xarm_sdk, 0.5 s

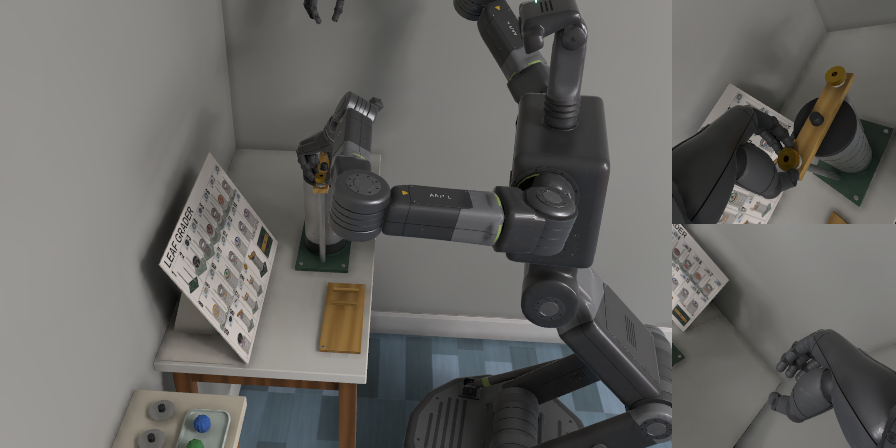R 584 -404 484, 0 0 -100, 89 45 0, 27, tips 15 26 124, 21 68 126, 4 68 125, -12 68 121, -28 70 109. L 501 -28 258, 0 0 -100, -92 40 0, 26, tips 14 -25 124, 24 -67 125, 6 -65 125, -10 -43 56, -22 -42 51. Base. Camera 128 1311 1132, 20 -78 -59, -97 -24 0
right.set_servo_cartesian([584.1, -404.2, 483.8, 179.8, -0.2, 116.9])
right.set_gripper_position(242)
right.move_thumb(14.5, 25.7, 124.4)
right.move_index(20.8, 68.2, 125.8)
right.move_middle(3.7, 67.9, 125.1)
right.move_ring(-12.5, 68.2, 121.4)
right.move_little(-27.5, 70.4, 109.4)
left.set_servo_cartesian([501.3, -27.6, 258.0, -180.0, 0.0, -113.3])
left.set_gripper_position(226)
left.move_thumb(14.0, -25.4, 124.4)
left.move_index(23.6, -66.9, 125.1)
left.move_middle(5.5, -65.0, 125.5)
left.move_ring(-10.0, -43.0, 55.9)
left.move_little(-21.9, -41.9, 51.0)
base.move(0.0, 0.0, 0.0)

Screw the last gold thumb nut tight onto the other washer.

right.set_servo_cartesian([584.0, -404.3, 483.8, 179.8, -0.2, 116.9])
right.set_gripper_position(247)
right.move_index(20.9, 69.0, 125.8)
right.move_middle(3.7, 68.0, 125.0)
right.move_ring(-12.4, 68.2, 121.4)
right.move_little(-27.5, 70.6, 109.4)
left.set_servo_cartesian([532.2, -23.8, 257.4, -180.0, 0.0, -113.1])
left.set_gripper_position(456)
left.move_thumb(16.1, -12.0, 124.1)
left.move_index(23.6, -78.7, 125.1)
left.move_middle(5.5, -79.0, 125.5)
left.move_ring(-10.0, -40.7, 63.6)
left.move_little(-20.8, -39.5, 57.3)
base.move(-0.2, -0.1, 0.0)
